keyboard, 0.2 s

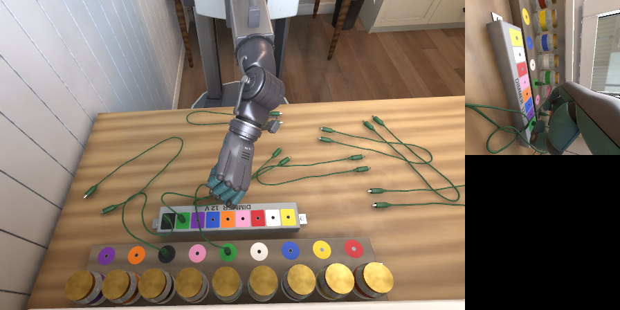R -63 497 241, -67 73 -14, 20 -1 -98, 7, tips 17 29 104, 18 67 105, 7 36 87, -8 32 79, -18 32 71. Base. Camera 582, -4 83 56, 100 5 0

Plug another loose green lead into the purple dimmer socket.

> a9 f1 w8 e8 l3 x1
